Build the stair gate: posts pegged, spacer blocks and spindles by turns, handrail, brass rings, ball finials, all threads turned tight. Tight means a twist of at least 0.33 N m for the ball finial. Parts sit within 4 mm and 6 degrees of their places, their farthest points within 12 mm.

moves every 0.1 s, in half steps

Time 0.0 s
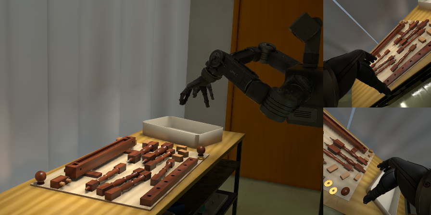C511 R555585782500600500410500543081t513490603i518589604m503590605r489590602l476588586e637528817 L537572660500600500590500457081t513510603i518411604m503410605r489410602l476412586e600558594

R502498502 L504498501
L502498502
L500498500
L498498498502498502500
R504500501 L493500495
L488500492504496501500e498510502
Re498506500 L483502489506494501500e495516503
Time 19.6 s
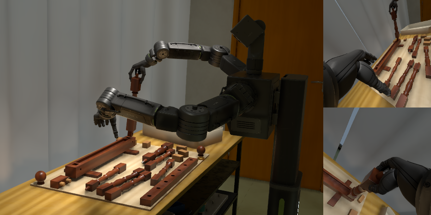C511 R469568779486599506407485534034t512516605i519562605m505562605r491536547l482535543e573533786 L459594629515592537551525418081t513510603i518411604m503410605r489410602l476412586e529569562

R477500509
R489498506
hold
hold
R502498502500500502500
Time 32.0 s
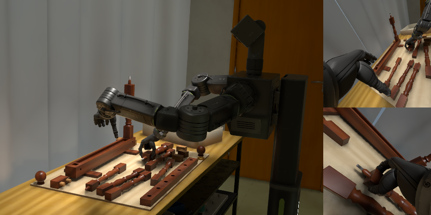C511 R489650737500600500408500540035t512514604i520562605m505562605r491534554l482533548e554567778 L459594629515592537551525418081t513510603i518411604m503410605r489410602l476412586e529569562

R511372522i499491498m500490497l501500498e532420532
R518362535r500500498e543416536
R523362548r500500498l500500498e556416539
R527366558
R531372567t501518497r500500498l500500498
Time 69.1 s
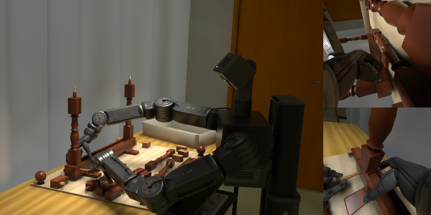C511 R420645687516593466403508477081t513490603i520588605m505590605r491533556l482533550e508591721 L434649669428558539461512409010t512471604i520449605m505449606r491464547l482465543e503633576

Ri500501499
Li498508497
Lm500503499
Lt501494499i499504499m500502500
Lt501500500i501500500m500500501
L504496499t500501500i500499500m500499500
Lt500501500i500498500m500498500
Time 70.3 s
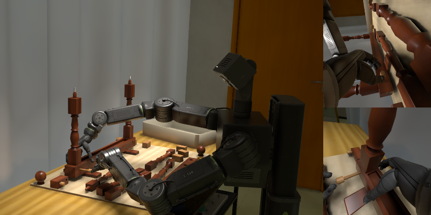C511 R420645687516593466403508477081t513490603i520589604m505590605r491533556l482533550e508591721 L439646667430562535469517407026t512480605i520441605m505441606r492465549l481466545e504634572

L515492505526446449500r500501503l501501503
L512492508529438445500l500500502
L512492508530436442500r500500502l500500501
L511492506530434440500t501500500l500501502
L509492504530434440500
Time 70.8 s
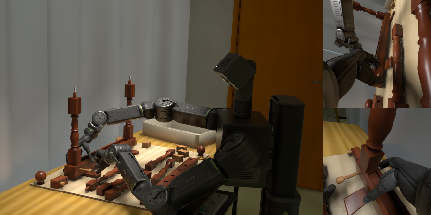C511 R420645687516593466403508477081t513490603i520589604m505590605r491533556l482533550e508591721 L442645668446581522519538409028t512481604i520441605m505440606r492466553l482467548e508641578

L509494504530434440500r500500502l500500501e515518552
L509494502530434440500l501500501e505504542
L509496502530434440500e494486528
L509494502530436442500r500500501e481474518
L509496502529438445500e475464509
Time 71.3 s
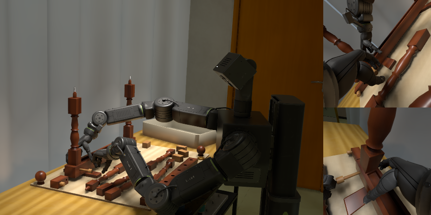C511 R420645687516593466403508477081t513490603i520589604m505590605r491533556l482533550e508591721 L444645669474594522570534438028t513481605i520441605m505440606r492466555l482468550e509641586

L508496500526444449500e473460506
L506496501521450455500e475460506
L506496501519460463500e478464501
L504496499512470473500
hold
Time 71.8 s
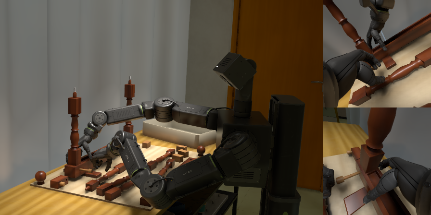C511 R420645687516593466403508477081t513490603i520589604m505590605r491533556l482533550e508591721 L445645670492595529592518466028t513481605i520441605m505440606r492466555l482468550e505635586

hold
hold
L504498499502500500500
hold
hold
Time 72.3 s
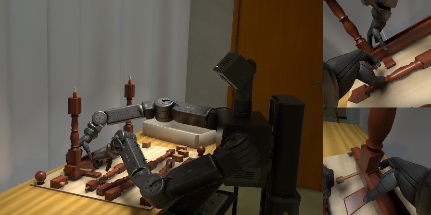C511 R420645687516593466403508477081t513490603i520589604m505590605r491533556l482533550e508591721 L446645670494595530593516468028t513481605i520441605m505440606r492466555l482468550e504634587

L502498498i500499500
Lt513495500i500491501m500496501r500500501
Lt533480494i501471497m500479503r500502512l500500504
Lt542463481i502450485m500452496r497480539l497493525
Lt531450468i502452478m499441482r493438541l489467537
Lt504448462i501469480m498454478r494412512l482436521
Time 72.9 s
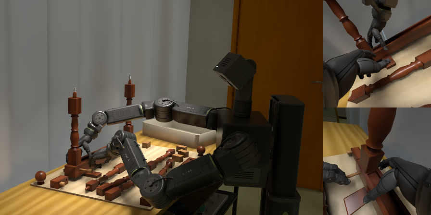C511 R420645687516593466403508477081t513490603i520589604m505590605r491533556l482533550e508591721 L446645670494595530593516468041t557448589i522394595m505396604r489449594l480462575e504634587

Lt489463472i500487488l484439501
Lt490484488i500498498m499495496r500474488l492467491
Lt496498500i499515511m500508507r500497497l499492495
Lt501510510i497558514m500546519r501520512l500504502
Lt495519517i495579486m501583498r504563508l507534509
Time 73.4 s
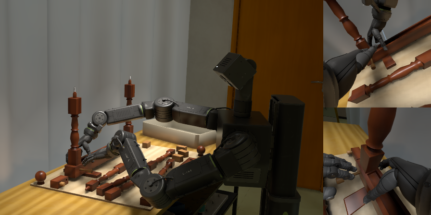C511 R420645687516593466403508477081t513490603i520589604m505590605r491533556l482533550e508591721 L446645670494595530593516468009t550416566i521402597m504387599r486388590l465405579e504634587

Lt484526519i496563459m501580463r506582476l515561490
Lt481520513i497529459m499547451r505561454l515557466
Lt485514507m499513466r503525456l513529461
Lt492504500m501501489l505504475
Lt497503501i500499496m500500494r500500494l501500494
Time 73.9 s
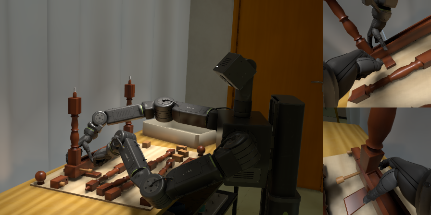C511 R420645687516593466403508477081t513490603i520589604m505590605r491533556l482533550e508591721 L446645670494595530593516468000t530443585i517466557m504467558r492469554l482469549e504634587

L502502498t499502501m500499496r500499496l500500496e497496497
L498520498e496494491
R503498497 L492542500e495494489
L488560501t500501500e500502492
R505500497 L488564501
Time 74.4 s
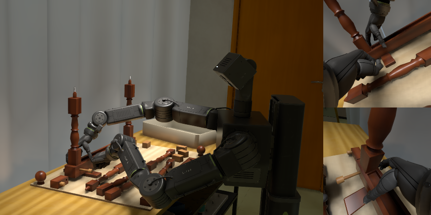C511 R420645687516593466403508477081t513490603i520589604m505590605r491533556l482533550e508591721 L444650670493595530593517468000t529445586i517465554m504466554r492468550l481469546e504634585

L490552500500500502500
R505498497 L490532502
R505498497502502500500 L490516502
R507498494 L490506502
R522498489 L486502503
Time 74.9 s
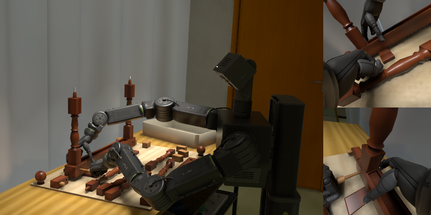C511 R420645687516593467403508477081t513490603i520589604m505590605r491533556l482533550e508590721 L442657671493595530593517468000t529445586i517465554m504466554r492468550l482469546e505635586

R535498484 L483502506
R536498486i500499501 L477502507
R526498488500498500500i502494503 L472500510
Ri502487506m501496501 L470498511m500499501
Ri503482508m503492502 L466498512e484464530
